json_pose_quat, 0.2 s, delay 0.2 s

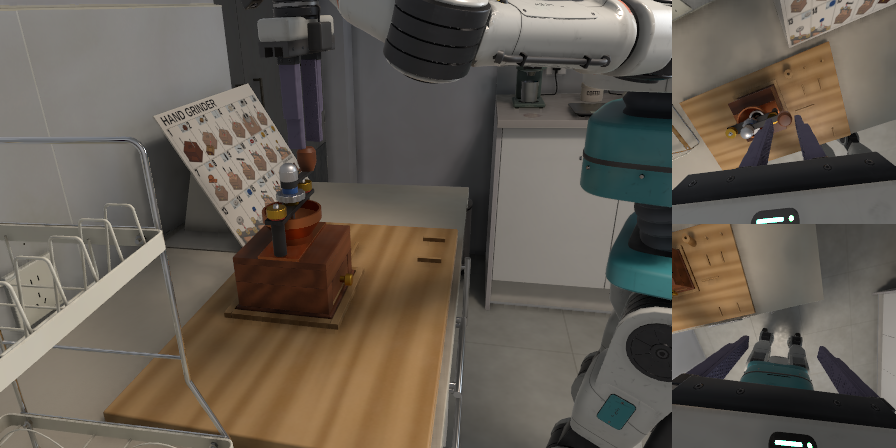R 305 7 347, 0 0 -100, 0 -100 0, 128. L 457 405 242, 0 0 -100, 15 -99 -1, 40. Base. Camera -36 998 415, 56 -74 -38, -81 -58 -5
{"right": {"position": [0.305, 0.007, 0.347], "rotation": [0.000, -1.000, 0.000, 0.000], "gripper": 0.128}, "left": {"position": [0.457, 0.405, 0.242], "rotation": [0.003, -0.997, -0.073, 0.001], "gripper": 0.040}, "base": [0.000, 0.000, 0.000]}

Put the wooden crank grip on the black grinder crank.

{"left": {"position": [0.405, 0.385, 0.292], "rotation": [0.003, -0.997, -0.073, 0.000], "gripper": 0.080}}
